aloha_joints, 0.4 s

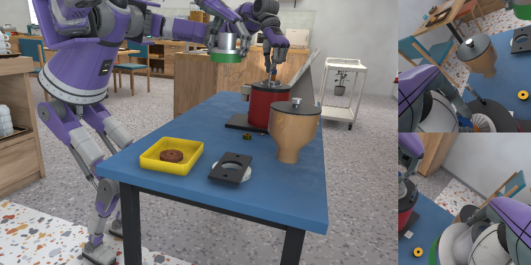R joints 138 40 -86 106 -109 82 -117, 573 -102 1004, 0 0 -100, 100 6 0, 81, tips 14 0 126, 21 96 126, 4 97 126, -13 93 122. L joints 113 27 -56 69 76 -76 -10, 667 87 943, -1 -1 -100, -69 73 0, 4, tips 13 -31 124, 18 -55 124, 7 -45 63, -10 -43 56. Torso joints 312. Base. Camera 845 -872 1057, -38 86 -34, 91 42 4
[1.965, 0.463, -0.978, 1.211, 1.332, -1.328, -0.178, 0.04, 0.013, -0.031, 0.124, 0.018, -0.055, 0.124, 0.007, -0.045, 0.063, -0.010, -0.043, 0.056, 2.415, 0.702, -1.505, 1.842, -1.895, 1.439, -2.040, 0.85, 0.014, 0.000, 0.126, 0.021, 0.096, 0.126, 0.004, 0.097, 0.126, -0.013, 0.093, 0.122, 0.312, 0.000, 0.000, 0.000]

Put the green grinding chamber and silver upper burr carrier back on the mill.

[1.970, 0.468, -0.979, 1.207, 1.317, -1.324, -0.172, 0.22, 0.016, -0.021, 0.125, 0.015, -0.074, 0.125, 0.006, -0.043, 0.074, -0.010, -0.040, 0.067, 2.418, 0.704, -1.503, 1.845, -1.893, 1.441, -2.041, 0.69, 0.016, 0.029, 0.126, 0.019, 0.078, 0.128, 0.005, 0.087, 0.126, -0.013, 0.091, 0.122, 0.312, 0.000, 0.000, 0.000]
